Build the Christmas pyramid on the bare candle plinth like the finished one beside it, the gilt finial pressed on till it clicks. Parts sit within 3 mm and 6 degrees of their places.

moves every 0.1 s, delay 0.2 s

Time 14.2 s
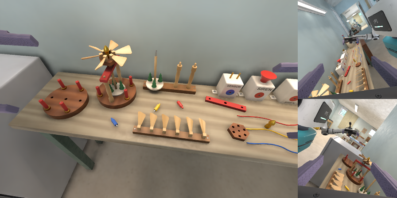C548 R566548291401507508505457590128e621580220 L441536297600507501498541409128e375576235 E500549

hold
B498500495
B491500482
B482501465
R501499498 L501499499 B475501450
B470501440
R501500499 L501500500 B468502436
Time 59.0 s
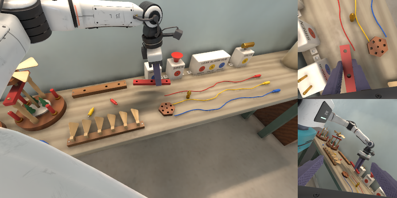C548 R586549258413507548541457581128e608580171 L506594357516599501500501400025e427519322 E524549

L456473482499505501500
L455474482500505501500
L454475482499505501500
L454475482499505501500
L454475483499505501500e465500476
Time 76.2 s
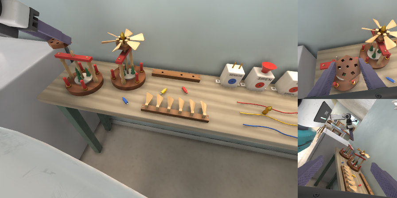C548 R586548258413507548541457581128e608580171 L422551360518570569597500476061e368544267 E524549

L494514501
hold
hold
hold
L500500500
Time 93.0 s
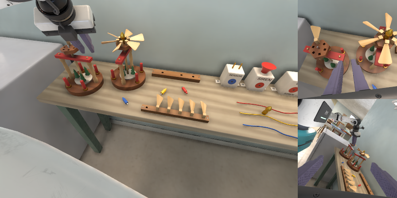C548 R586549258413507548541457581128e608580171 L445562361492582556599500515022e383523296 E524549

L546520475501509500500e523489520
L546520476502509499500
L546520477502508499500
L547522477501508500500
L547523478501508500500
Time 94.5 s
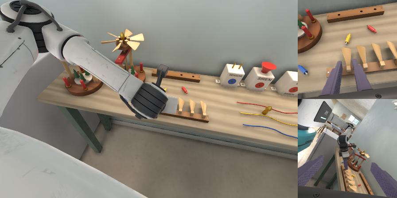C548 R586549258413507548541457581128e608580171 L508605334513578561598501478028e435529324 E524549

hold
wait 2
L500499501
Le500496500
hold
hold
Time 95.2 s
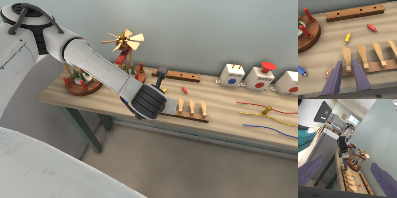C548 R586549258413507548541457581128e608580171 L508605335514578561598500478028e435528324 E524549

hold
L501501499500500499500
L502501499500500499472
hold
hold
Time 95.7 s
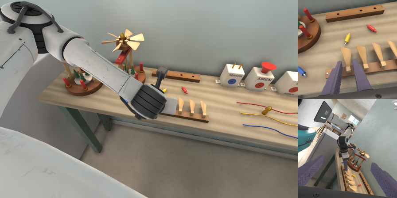C548 R586549258413507548541457581128e608580171 L508606334514578561598499478028e435528324 E524549

hold
hold
hold
L500498500
L500488500
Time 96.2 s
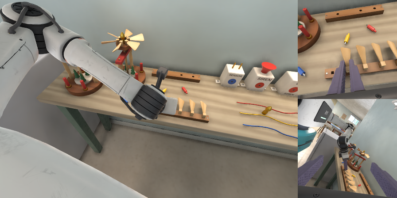C548 R586549258413507548541457581128e608580171 L509606334514578561598499478011e435528324 E524549

L499476500
L495464503499502500500
L489457507499504500500e472474491
L483454510500504500500e463474488
L479455512500505500500e457481484
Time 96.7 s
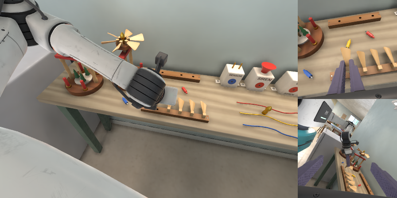C548 R586549258413507548541457581128e608580171 L506591336516578560597499475011e427520322 E524549

L476457514500506501500e454486481
L474459516500506501500
L472461517499506500500
L470463519499506500500
L467465520500506501500
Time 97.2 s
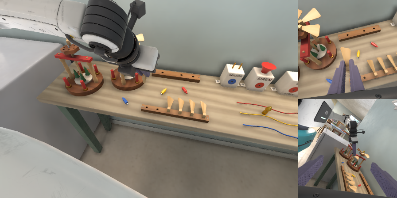C548 R586549258413507548541457580128e608580171 L493568344523579557593499464011e402514311 E524549

L466467520500507501500
L464469521500507501500
L463472522500507501500
L462475523500507501500
L460478524500507501500
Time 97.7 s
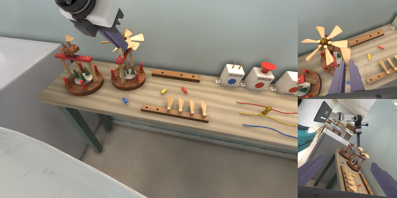C548 R586549258413507548541457580128e608580171 L474550355529579553588499453011e385519298 E524549

L458482524500507501500
L458485525501507500500
L457489526501506500500
L456493526500506501500
L456499526500506502500
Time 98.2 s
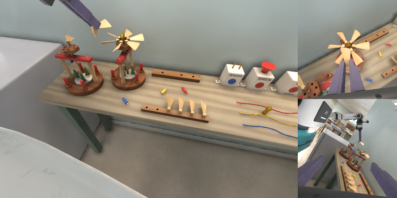C548 R586549258413507548541457580128e608580171 L451540368536579549581499441011e379525291 E524549

L457506525500505501500
L460517523500504501500
L466525519501504501500
L479530512501503501500
L490530506500502500500
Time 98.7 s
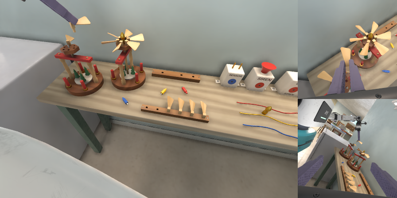C548 R586549258413507548541457580128e608580171 L429546381540580545575500434011e377527289 E524549

L498518502
L500506500
hold
hold
L497505500500501501500
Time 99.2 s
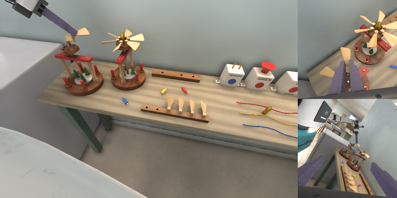C548 R586549258413507548541457581128e608580171 L426554383541580544574500432011e376529288 E524549

L494510500
L494510500
L498507500499500500500
L500505500
L500504500
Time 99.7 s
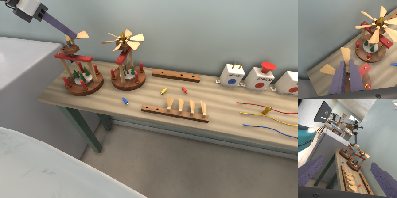C548 R586549258413507548541457580128e608580171 L424558383541581543573500432011e375530287 E524549

L500503500
hold
hold
hold
L500502500
L500505500
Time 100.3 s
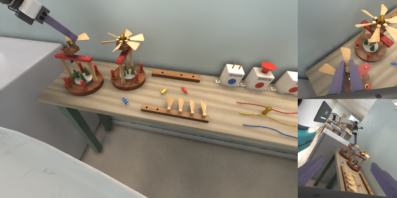C548 R586549258413507548541457581128e608580171 L424559383541581543573500432011e375530286 E524549

L500507499
L500506499
hold
L500501501
hold
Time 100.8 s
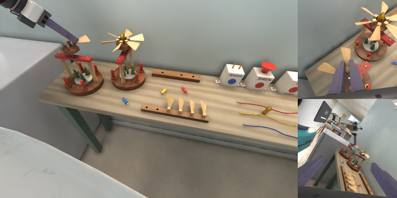C548 R586549258413507548541457580128e608580171 L424562382541581543573500432011e374531286 E524549

L500501500
hold
L499501501500496500500
L498501502500492500500
L497502502500489500500
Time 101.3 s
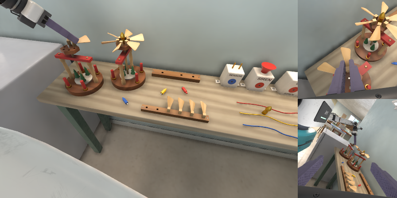C548 R586549258413507548541457580128e608580171 L424562383540581544575500433011e374531286 E524549

L496502503500487500500
L495501503500485500500
L495502503500484500500
L495502502500484500500
L495502501500485500500
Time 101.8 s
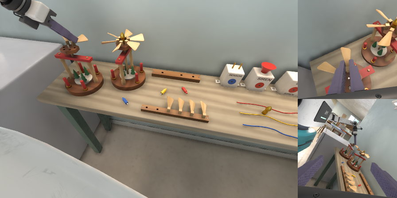C548 R586549258413507548541457580128e608580171 L422562384528580553589500454011e373532284 E524549

L495502501500485500500
L495502502499484500500
L496502502499484500500
L495502501500484500500
L495502500500484501500
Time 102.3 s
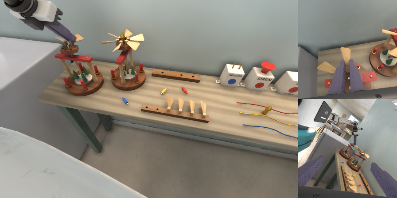C548 R586549258413507548541457580128e608580171 L420562385511581558598499482011e374531285 E524549

L495502500500484501500
L495502500500485500500
L495502500499485500500
L495502500499485500500
L496502499500485500500
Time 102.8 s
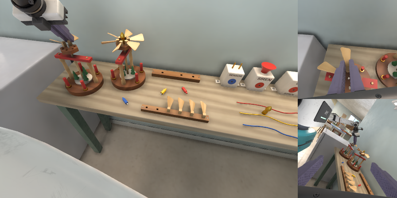C548 R586549258413507548541457580128e608580171 L417562385494580559599500511011e376530289 E524549

L496502499500488500500
L497502499499491500500
L498502499499495500500
hold
hold
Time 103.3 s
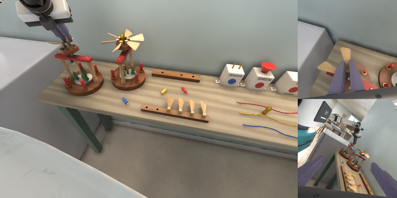C548 R586549258413507548541457580128e608580171 L415562384483581557596499529011e379529292 E524549

L500502500500500500510
L500502500500500500506
hold
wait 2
L500499500
hold
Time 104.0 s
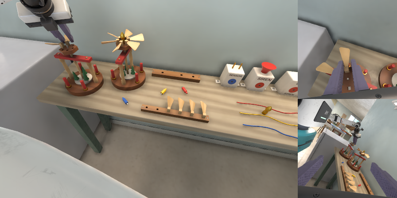C548 R586549258413507548541457581128e608580171 L415562384483580557595499530017e379529292 E524549

hold
hold
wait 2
L502487495
L506476488500501500500
L516477480500502500500
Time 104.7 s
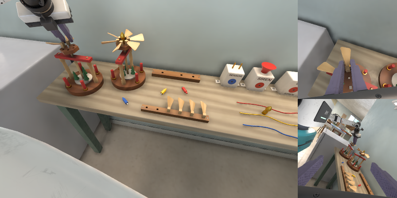C548 R586549258413507548541457581128e608580171 L415562384483581557595499530017e379529292 E524549

L525487475500503501500e501494500
L534498471500504501500
L541507470500505500503
L545513471500506500500
L546516472500507500504
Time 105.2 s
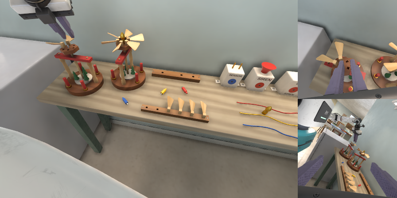C548 R586549258413507548541457581128e608580171 L428554371485580558597500525017e380527293 E524549

L546517473499507500500
L546517475499507500506e514491516
L546518476500507500500e519491519
L546518476500507499500e523494521
L547519477500508499500e528496523
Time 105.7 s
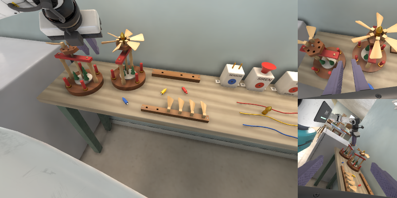C548 R586549258413507548541457581128e608580171 L451562358492580560599500513023e385524299 E524549

L547519478500508500503e531494524
L547519478500508500500
L547519478500508500500
L547520479501507499500
L548521480501507499500
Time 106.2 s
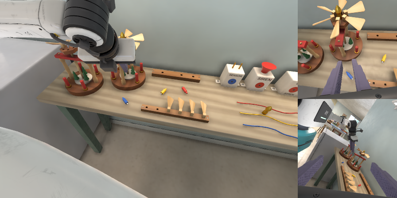C548 R586549258413507548541457581128e608580171 L479573344501579562600500498026e407521315 E524549

L547522481500507500500e549504517
L546524482500507500500e549506513
L545527483500506499500e546511510
L542530486500506499500
L535534492500505499500
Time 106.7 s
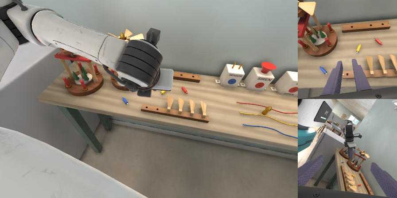C548 R586549258413507548541457581128e608580171 L505586333509578562599501485026e434525324 E524549

L526537498500504500500
L514533503500503500500
L505525506
L501513505
hold
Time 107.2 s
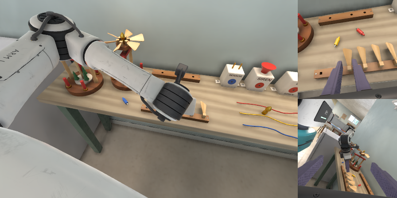C548 R586549258413507548541457581128e608580171 L519604331513578561598501479026e446535325 E524549

hold
hold
L501499500501500499500
L502499499501500499474
L501499499
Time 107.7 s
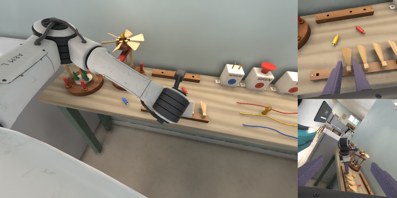C548 R586549258413507548541457581128e608580171 L519606332514578562598500478026e445536325 E524549

hold
hold
hold
hold
L500498500
L500488501e499490501
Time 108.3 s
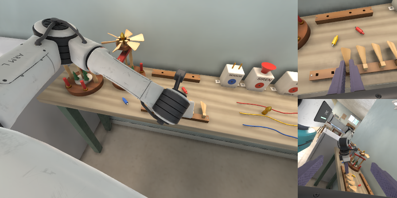C548 R586549258413507548541457580128e608580171 L520606332514577562598500478011e446536325 E524549

L498475501500501500500e494483500
L491463505500502500500e481477500
L484457509500504500500e468473498
L477455513500505500500e460475494
L471457515500505501500
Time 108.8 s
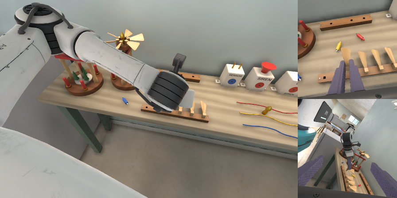C548 R586549258413507548541457580128e608580171 L516590334517577561597499475011e438526324 E524549

L468459517499505501500
L466461519499505500500
L465464520500506500500
L464465520500506501500
L463466520500507501500
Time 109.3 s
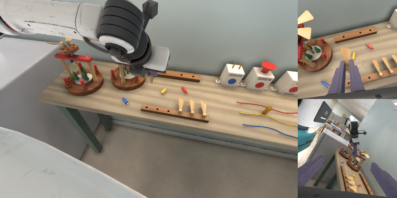C548 R586549258413507548541457580128e608580171 L498568343523578558594499465011e409519316 E524549

L462468521500507500500e459502472
L460470522500507500500
L460472522500507501500
L459474523500507501500
L458476523500507501500
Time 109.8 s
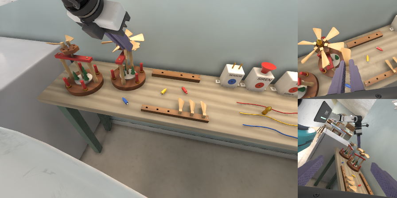C548 R586549258413507548541457580128e608580171 L479552354529578555589499454011e391520304 E524549

L456479524500507501500
L455481524500506501500
L454485525500506501500
L454490525500506501500
L453498525500506501500
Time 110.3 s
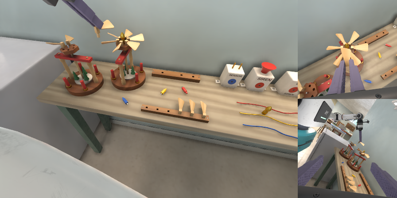C548 R586549258413507548541457580128e608580171 L453539368536579550581499442011e380525293 E524549

L453505525500505501500
L457517524500505501500
L464528520500504501500
L476533513501503501500
L488532506501502500500
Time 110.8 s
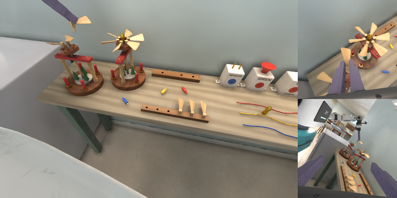C548 R586549258413507548541457580128e608580171 L429545381540580545575499434011e377528290 E524549

L497519502
L500507500
hold
hold
L496505500
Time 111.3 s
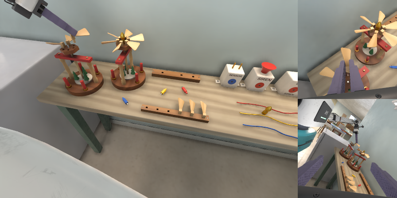C548 R586549258413507548541457581128e608580171 L426554382541579545574500432011e375530287 E524549

L492509500501501500500
L494509500
L498506500
L500505500
L500505500
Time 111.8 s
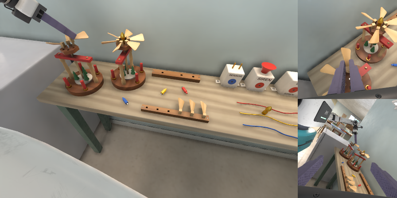C548 R586549258413507548541457580128e608580171 L424558382542579545573500432011e374531285 E524549

hold
L500501500
hold
hold
L500503500
L500505500
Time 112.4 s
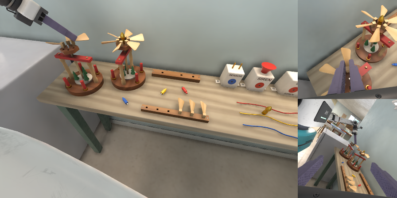C548 R586549258413507548541457581128e608580171 L424559382542579545573501432011e374531285 E524549

L500506500
L500506500
L500504500
hold
hold
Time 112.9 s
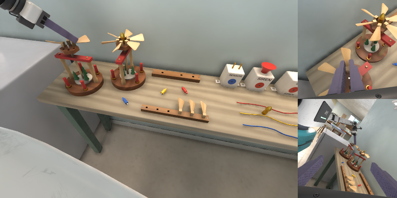C548 R586549258413507548541457580128e608580171 L424561383542579545573501432011e374532284 E524549

L499502501499496500500
L498501501500492500500
L497501502500489500500
L496501503500487500500
L496501503500485500500
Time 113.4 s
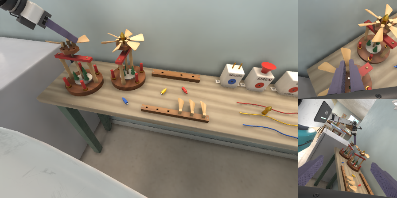C548 R586549258413507548541457580128e608580171 L423561383537579549580500440011e373532283 E524549

L496501502500484500500
L495501502500484500500
L495502502499484500500
L495502502499484500500
L495501502500484500500
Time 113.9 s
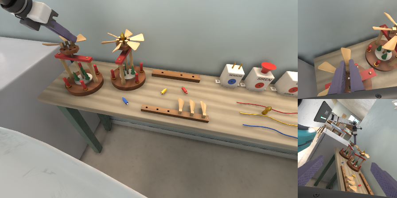C548 R586549258413507548541457580128e608580171 L421561384521579557594500465011e373532283 E524549

L495501501500484500500
L496501501500485500500
L496502501500485501500
L495502500499484501500
L495502500499484500500
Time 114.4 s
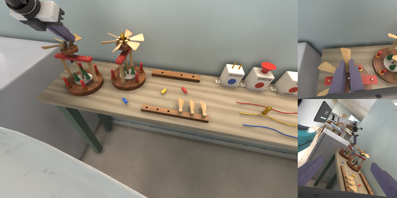C548 R586549258413507548541457580128e608580171 L419561385506579561600500491011e374532284 E524549

L495501500500485500500
L495501500500485500500e506495508
L496501500500486500500e507494508
L496501499500488500500
L497501499500491500500
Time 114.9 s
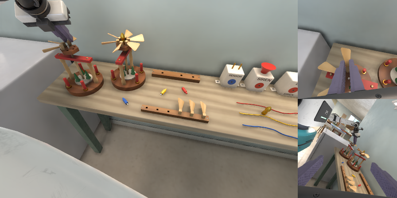C548 R586549258413507548541457580128e608581171 L416562385488579560598500520011e377531289 E524549

L498501500500495500500
hold
L500501500
hold
L500501500499500500510
L500501500499500500506
